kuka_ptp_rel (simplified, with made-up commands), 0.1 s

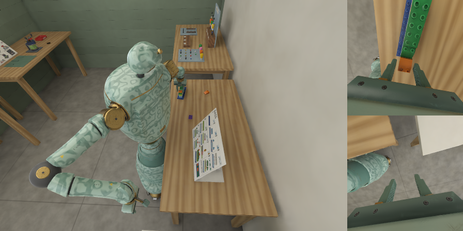R joints 37 95 -62 126 -126 74 166, 282 -432 178, 0 -1 -100, 48 -88 1, 50. L joints -43 0 74 117 85 -118 91, -46 532 101, 1 2 -100, 93 37 1, 45. Torso joints 393. Base. Camera 586 -487 1087, -39 54 -74, 83 55 -3

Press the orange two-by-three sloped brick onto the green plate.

R: PTP_REL {A1 -0.05, A2 -0.08, A3 -0.06, A4 -0.08, A5 -0.06, A6 -0.06, A7 0.03}
L: PTP_REL {A1 -0.51, A2 0.20, A3 0.28, A4 0.65, A5 1.07, A6 -0.74, A7 0.92}
L: GRIP(47.9)
